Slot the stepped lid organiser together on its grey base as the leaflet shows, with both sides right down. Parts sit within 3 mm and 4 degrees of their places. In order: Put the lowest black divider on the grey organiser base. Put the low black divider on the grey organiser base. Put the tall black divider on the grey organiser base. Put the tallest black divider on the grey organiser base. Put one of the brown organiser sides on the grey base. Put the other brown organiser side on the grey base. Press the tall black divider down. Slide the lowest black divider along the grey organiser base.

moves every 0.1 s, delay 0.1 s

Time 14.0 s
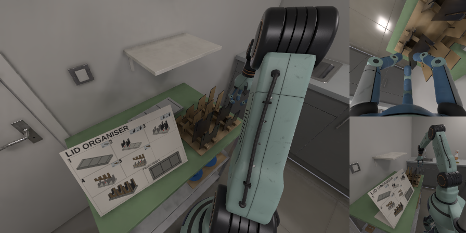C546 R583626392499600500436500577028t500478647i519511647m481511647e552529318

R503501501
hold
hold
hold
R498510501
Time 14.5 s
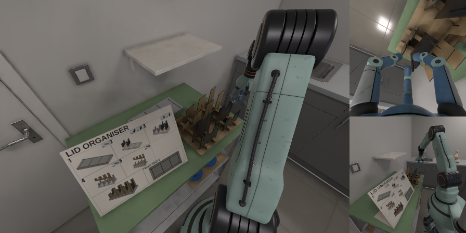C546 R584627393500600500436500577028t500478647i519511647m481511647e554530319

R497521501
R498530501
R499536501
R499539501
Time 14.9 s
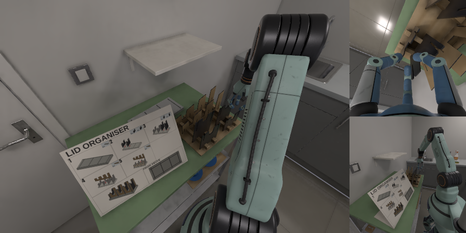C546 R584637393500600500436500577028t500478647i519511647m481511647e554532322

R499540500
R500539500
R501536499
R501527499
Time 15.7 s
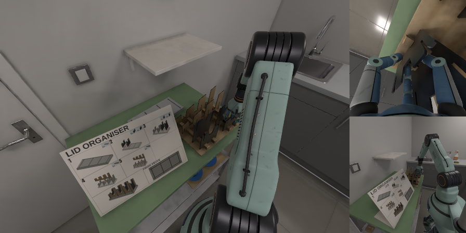C546 R584661393500600500436500577028t500478647i519511647m481511647e558542332

hold
R500501500t500505500i496497500m504497500
R501503500
Rt500505500i496497500m505497500
Rt500505500i495497500m505498500
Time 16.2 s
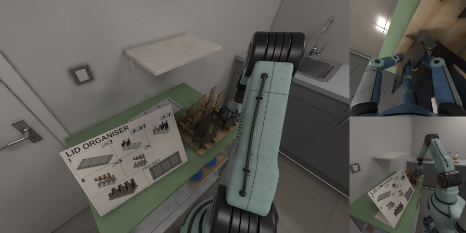C546 R584662393500600500436500577021t500482647i516509647m484509647e558543332

Rt500505500i495498500m505498500
Rt500505500i495497500m505497500
Rt500505500i495497500m505497500
Rt500505500i495497500m505497500
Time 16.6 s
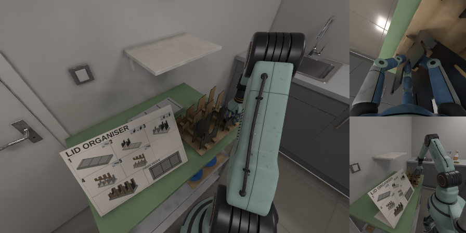C546 R584662393500600500436500577010t500487647i511507647m489507647e558543332

Rt500500499i499499499m505496499
Rt500503498i497498498m503498498
Rt500515492i483489488m517489488
Rt500528483i470482475m529482474
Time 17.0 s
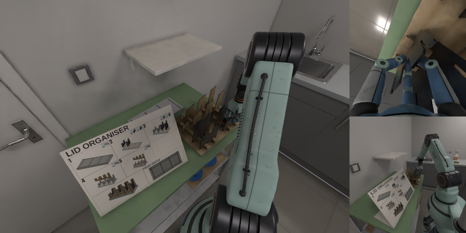C546 R584662393500600500436500577005t500488647i508506647m493505647e558543332

Rt500534475i464478463m535478462
R499498500i466478464
R499491500t500531476i466478463m535478462
R500483500
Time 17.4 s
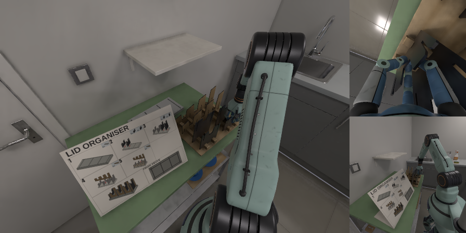C546 R584662393500600500436500577000t500491646i505505645m495505646e558542332

R500477500
R500472500500499500500
R499464499500497500500
R496456498500496501500
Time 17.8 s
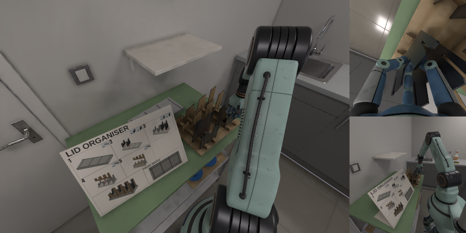C546 R583652393500600500436500576000t500491646i505505645m495505646e556538328

R491450496499494501500
R486451494499493501500
R478452492499492501500
R471456489498491501500
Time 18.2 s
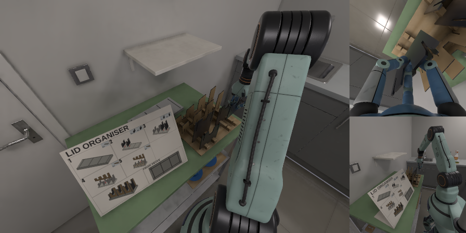C546 R580632391499600500429499571000t500491646i505505645m495505646e552530319

R464463486498490501500t500527479i466480464m534480463
R459468484498490501500
R456473483498490502500t500499503i499499502m501499502
R455477484498489502500
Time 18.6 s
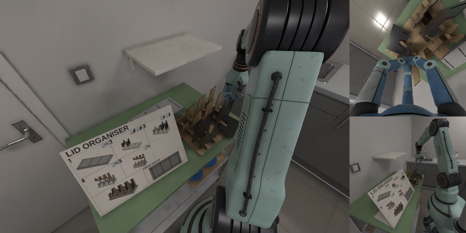C546 R565614385499600498420500560000t500495644i505503645m495503645e544522308

R453479484497488502500t500501502
R452481484497488502500t500510495i486492492m514492491
R451482484498488501500t500523485i471483476m530483475
R467488489499491501500t500516490i479487485m522487484
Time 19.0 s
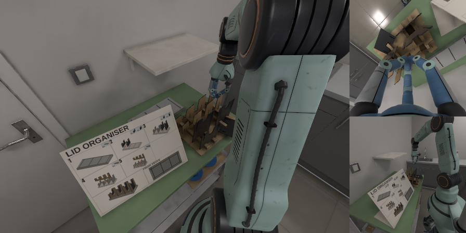C546 R545605378497600495411500546000t500493647i506504648m494504648e537518298

R489497496499497501500t500509495i487493492m513492492
R500501501t500503499i495497497m506496497
Rt500503498m506496496
Rm506496496
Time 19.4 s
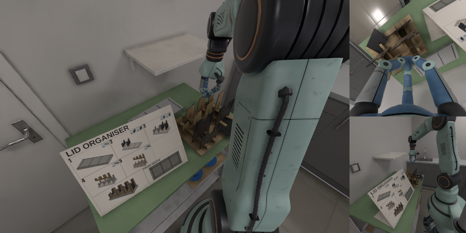C546 R537602375498600493408500539000t500493647i506504648m494503648e535517295

hold
R502503499500502499500t500502498i497498497m504498497
R506507498499505498500t500494499i504503498m496502498
R510511497498509496500t500487500i512507499m488507499
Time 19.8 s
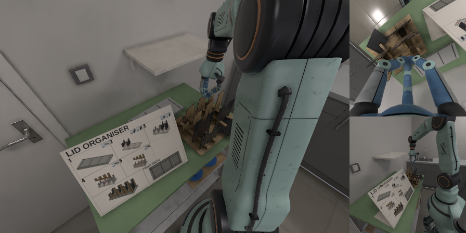C546 R537602375498600493408501540000t500492647i506504647m493503648e535517296

R512514496498513495500t500486500i513508500m487508500
R512515496497516495500
R512515496496517494500
R512514496495517494500
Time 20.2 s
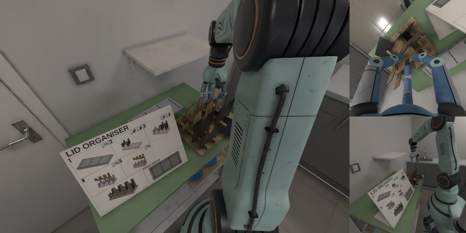C546 R542608373503599490417508556026t500478646i518511646m482510647e535518298

R511512496495517494500
R510512496495517495500t500501501i499499500m501500500
R510511497495517495500
R510511497494517495500t500501500
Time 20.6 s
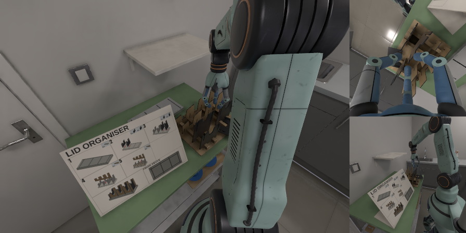C546 R547613371507598481436519574030t500477646i520512647m480512647e536520303

R509510497494517496500
R508511497494517496500
R508510497494517497500
R508509497493517498500
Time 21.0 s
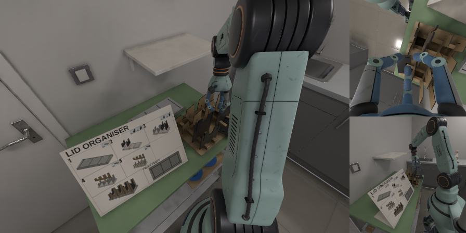C546 R551618370508595470459530586028t500478647i519511647m481511647e538523309

R509510497493517498500
R509510498493517498500
R508509497493517498500
R507509497493516499500
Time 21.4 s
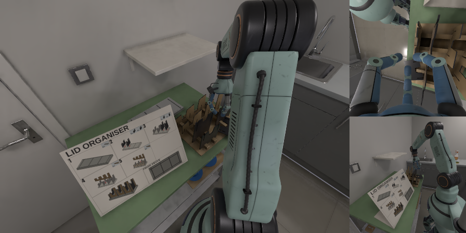C546 R555622368501591459484540590028t500478646i519511647m481511647e541527317

R508510497493517500500
R509509498493517500500
R509509498493517501500
R508509497493517501500
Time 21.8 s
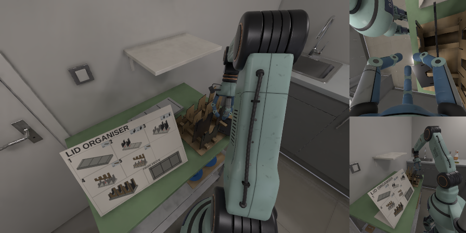C546 R558626367491586451507550586028t500478646i519511647m481511647e546532323

R508509497493517501500
R507509497493517502500
R508510498493517503500
R509509498494517503500
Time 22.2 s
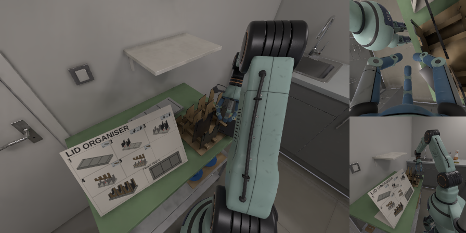C546 R561630365475580446528559576028t500478646i519511647m481511647e552537328

R508509497494517503500
R508509497494517504500
R508509497494517505500
R508509497494517505500
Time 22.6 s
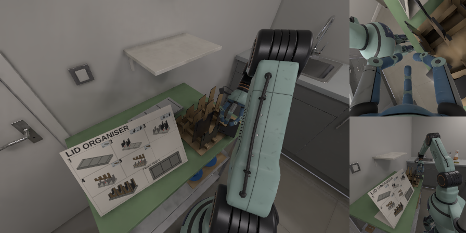C546 R564634364458574447542568560028t500478646i519511647m481511647e560541330

R508509497495517505500
R508509498496517505500
R508510497496518505500
R508509497496517505500
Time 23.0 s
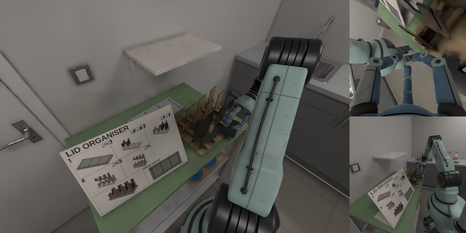C546 R567637363439566455550575542028t500478646i519511647m481511647e569545331

R508509497496517506500
R508509497497517507500
R508510497497517507500
R508510497497518506500
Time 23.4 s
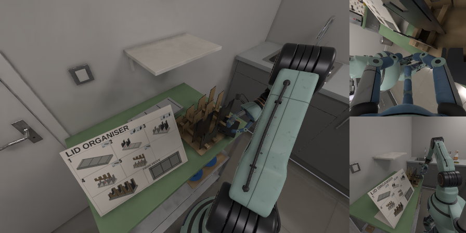C546 R569641363424557470552582524028t500478646i519511647m481511647e577549330

R508509497498517506500
R507510497499517507500
R508510498499517507500
R508510498500517507500
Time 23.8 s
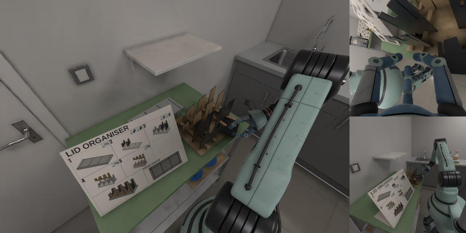C546 R572645362413548490547588508028t500478646i519511647m481511647e585552327

R508510497500517507500
R508510497500517507500
R508510497501517507500
R507511497501517507500
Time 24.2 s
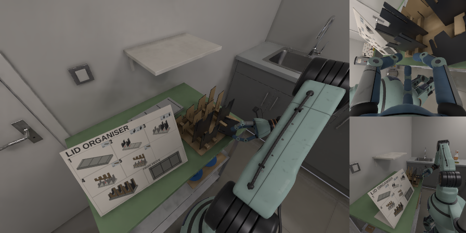C546 R576649362408538513538593496028t500478646i519511647m481511647e593555323

R507511498502517506500
R509511498502518506500
R509512498502518507500
R508512498503518507500
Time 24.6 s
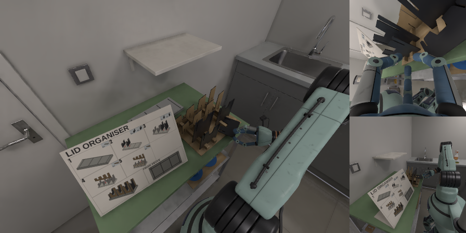C546 R579654362412528537526596490028t500478646i519511647m481511647e600559319

R508513498504517506500
R509513498504517505500
R509513498504517505500
R510514498504517505500
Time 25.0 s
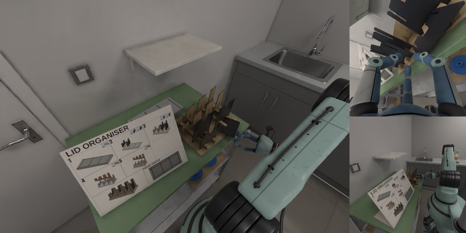C546 R583659362423517561514598490028t500478646i519511647m481511647e608565315

R511515499505517505500
R511516499505517505500
R510515498504515504500
R509513498504512502500
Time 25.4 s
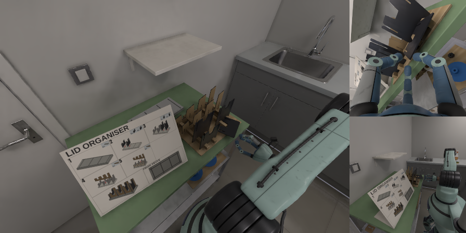C546 R588665362439507579504600494028t500478646i519511647m481511647e614575313

R507510498503508501500
R504506499501504501500
hold
hold
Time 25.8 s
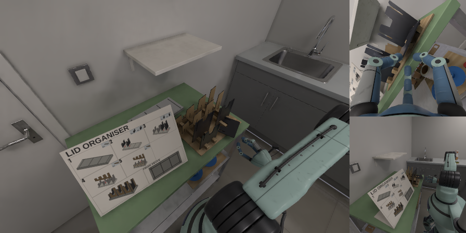C546 R592669361450502587501600498028t500478646i519511647m481511647e617582312

R500500500
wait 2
R496499506501500500500
R492499512502500501500
R490500514
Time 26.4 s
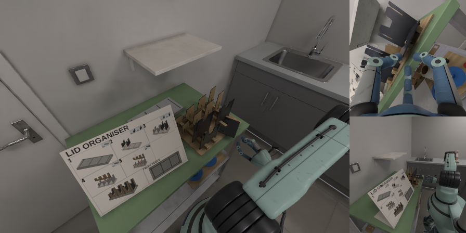C546 R591669362450501587501600499028t500478646i519511647m481511647e617582313

R491499514501500501500
R492499513
R492499512501500500500
R493500512
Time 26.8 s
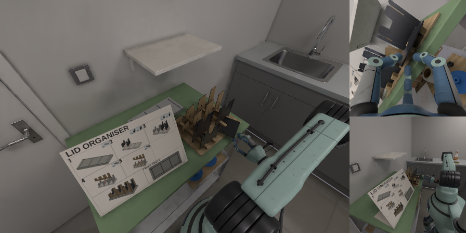C546 R587669368450499587499600500028t500478646i519511647m481511647e613583319

R493500511
R494500510
R495500509
R497500506
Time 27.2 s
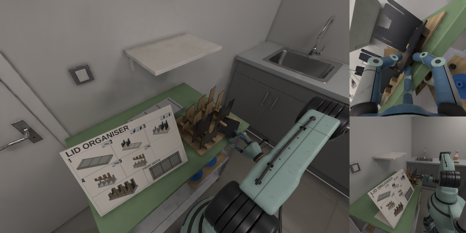C546 R584669373450499587499600501028t500478646i519511647m481511647e610583323

Rm500501500
Rm500502500
hold
Rt500505500i496498500m505499500
hold
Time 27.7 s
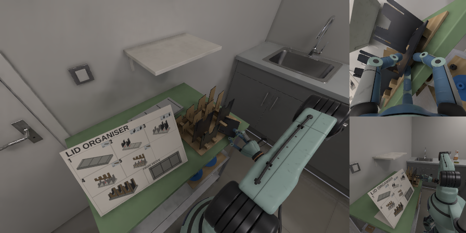C546 R584669374450499587499600501027t500478646i519511647m481509646e609583324

R500500500t500505500i496498500m505498500
R500499500t500505500i496497500m505498500
Rt500505500i496497500m504497500
Rt500505500i495497500m505497500
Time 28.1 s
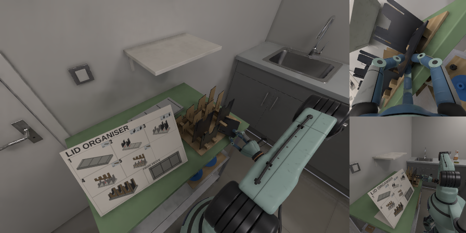C546 R584668374450499587499600501014t500485647i514508647m487508647e609583324

Rt500505500i495497500m505497500
Rt500505500i495497500m503498500
Rt500500499i495497499m500500499
Rt500507496i491494494m510493494
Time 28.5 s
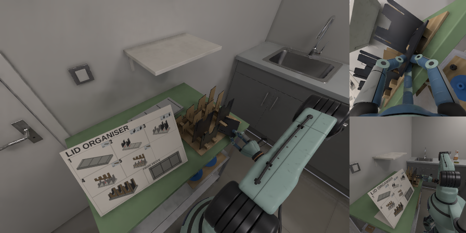C546 R584668374450499587499600501007t500489648i510506648m491506648e609583324

Rt500520488i477486482m525484481
Rt500531478i468480468m534479467
Rt500533475i467479465m534479464
Ri466479464m533478465
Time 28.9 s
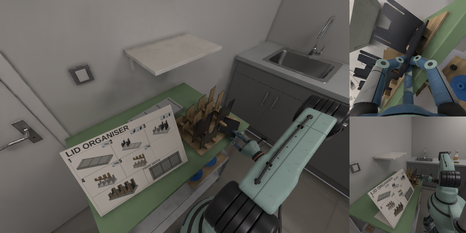C546 R584668374450499587499600501000t500491646i505505645m495505645e609583324

Rt500530477m533479464
hold
R500499500
R501495498
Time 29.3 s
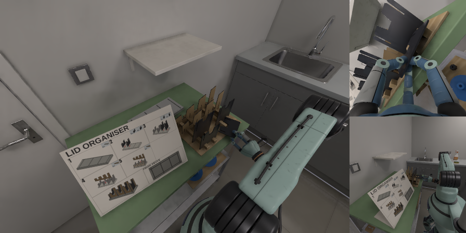C546 R584668374450499587499600501000t500491645i505505645m495505645e609583324

R503489497
R503483497
R502479498
R501477498
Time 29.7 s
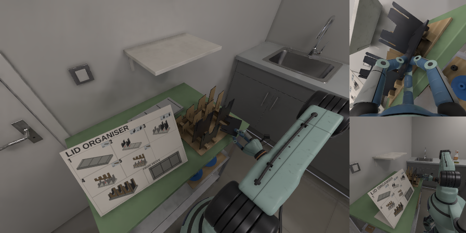C546 R585663373450499587499600501000t500491645i505505645m495505645e608578323

R501476498
R501474499
R501475499
R501479499
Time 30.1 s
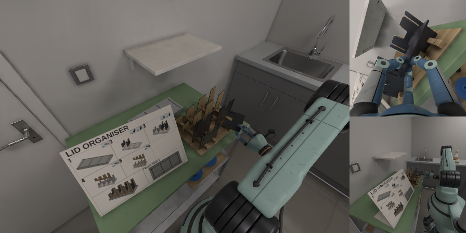C546 R585652373450499587499600500000t500491645i505505645m495505645e606567320

R501484500
R500491500
hold
hold
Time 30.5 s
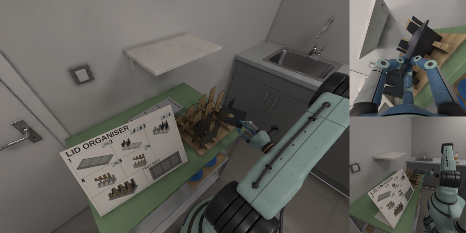C546 R585646373450499587499600501000t500491645i505505645m495505645e603561317

hold
hold
R506497494
R512493488
R513490486500499501500
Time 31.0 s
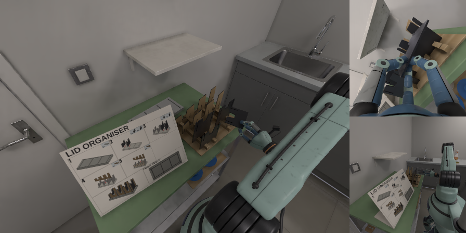C546 R587645371450499587499600501000t500491645i505505645m495505645e604561316

R511487486500498501500
R502479486497494500500
R492471484495490499500
R483471479493486499500
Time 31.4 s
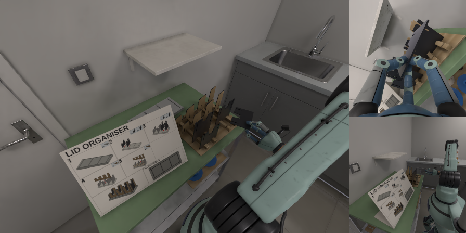C546 R589638364445501583499600498000t500491645i505505645m496505645e604555309

R478476475492484499500
R477481476492483498500
R476483479492482497500
R475485482493481497500
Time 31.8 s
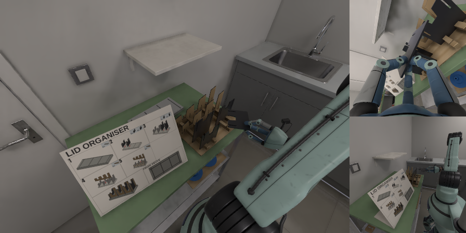C546 R579628354427512568504599486000t500491645i505505645m496505645e596541303

R475487484493481497500
R476488486493482496500
R476488487493482495500
R477488488494482495500
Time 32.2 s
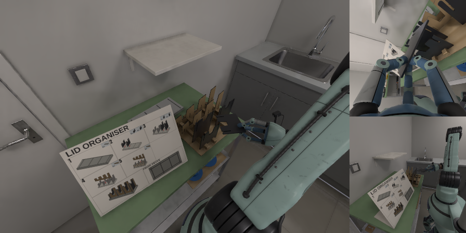C546 R569623346414523544515596478000t500491645i505505645m496505645e586533301

R477488490494481495500
R478489492495482495500
R479489492495482495500
R479489492496482494500
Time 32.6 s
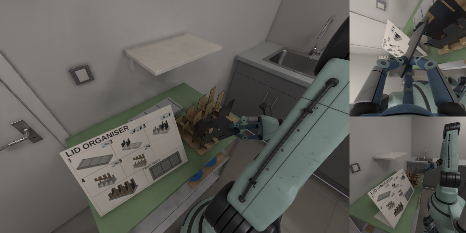C546 R559618341407533517529593476000t500491645i505505645m496505645e575527302

R478490493496482494500
R478490494496483494500
R479490495497483493500
R479490496497483493500
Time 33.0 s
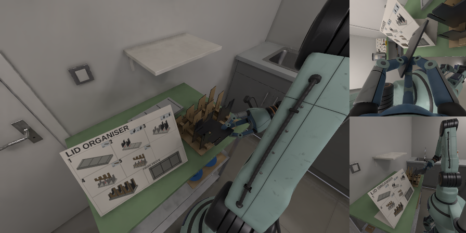C546 R549614337410543490544587480000t500491645i505505645m496505645e564523303

R478490496498482493500
R479490496498483494500
R479490496498483494500
R479490497499483493500
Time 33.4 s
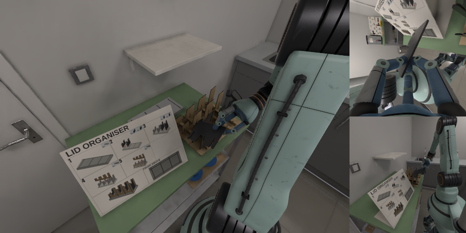C546 R540610334421552466557581491000t500491645i505505645m496505645e553521302

R479491497499483493500
R479491497500482493500
R479491497500482493500
R480491497500483494500
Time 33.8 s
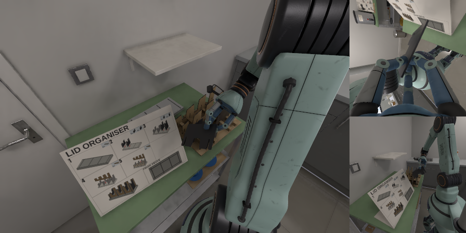C546 R532606332440559446567574508000t500491645i505505645m496505645e544519300

R480490498501483494500
R479491498502483493500
R478491498502483493500
R479491498502483494500
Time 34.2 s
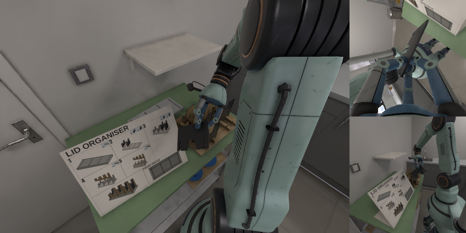C546 R523602331463566434570566527000t500491645i505505645m496505645e537518297

R480491498502483494500
R479491498502483494500
R479491498502483494500
R479491499503482494500
